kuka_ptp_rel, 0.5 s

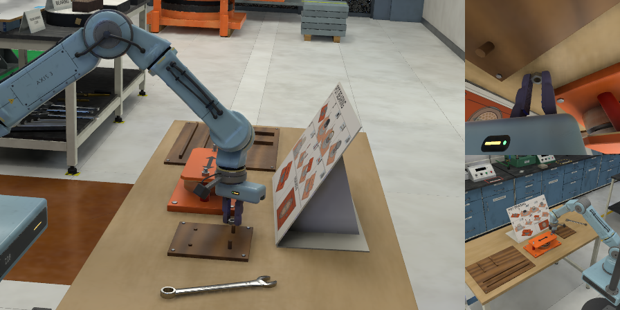R joints -16 47 -11 88 -3 54 -81, 633 93 4, 1 0 -100, -92 38 -1, 16. Torso joints 459. Base. Camera 770 -1450 641, -8 95 -30, 99 10 4

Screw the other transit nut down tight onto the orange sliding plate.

PTP_REL {A1 0.64, A2 -2.59, A3 1.67, A4 -0.89, A5 -3.61, A6 3.69, A7 -5.80}
GRIP(0.0)
